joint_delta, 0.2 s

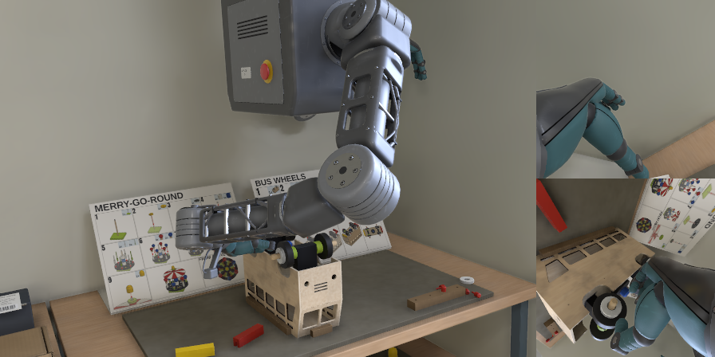R joints -31 33 -105 96 -108 -83 3, -100 -47 211, 96 -14 -23, 5 94 -35, 29, tips 16 16 107, 16 78 108, 7 44 74, -10 41 66. L joints 49 34 -27 125 40 -115 44, 495 190 552, 0 0 -100, -100 0 0, 96, tips 15 12 123, 21 -106 124, 4 -106 125, -13 -107 122. Torso joints 580. Base. Camera -603 -1075 589, 43 88 -19, 89 -45 -6

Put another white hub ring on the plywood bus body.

R497521497559496509461501t500500500i500499500m500500500r500500500 L501499499499499501499500 B500500500
